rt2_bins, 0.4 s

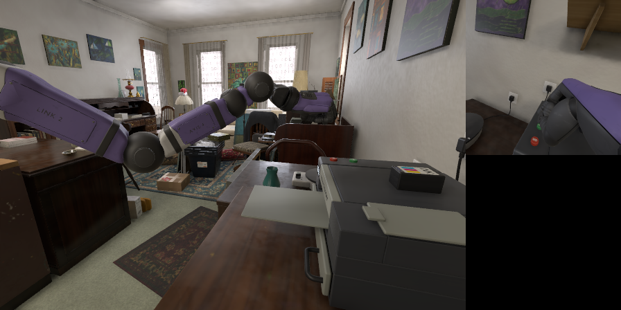R 491 -636 276, 53 -35 -77, 3 -90 44, 0, tips 22 45 80, 18 50 119, 6 36 87, -9 31 78, -20 32 71. Base. Camera -219 -594 370, 91 31 -28, 32 -95 -1

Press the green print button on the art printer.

0 127 151 134 135 128 131 255 128 128 128 128 128 128 128 128 128 128 128 128 128 128 128 128 128 128
